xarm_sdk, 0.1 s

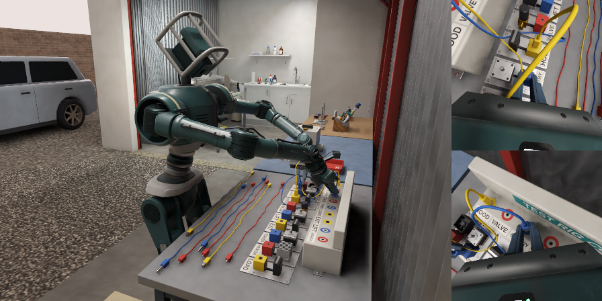R 606 117 107, 45 45 -77, 71 -71 0, 14. L 450 261 62, 8 -62 -78, -99 -10 -1, 14. Base. Camera 695 -1114 603, -39 88 -28, 91 41 1
right.set_servo_cartesian([605.8, 116.9, 107.2, 179.9, -39.4, 45.2])
right.set_gripper_position(107)
left.set_servo_cartesian([449.8, 261.2, 61.8, -178.9, -38.8, -84.9])
left.set_gripper_position(107)
base.move(0.0, 0.0, 0.0)

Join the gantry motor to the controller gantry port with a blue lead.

right.set_servo_cartesian([605.9, 117.0, 88.4, 180.2, -38.2, 45.1])
right.set_gripper_position(0)
left.set_servo_cartesian([449.9, 262.1, 41.9, -179.3, -37.9, -84.6])
left.set_gripper_position(0)
base.move(0.1, 0.0, 0.0)
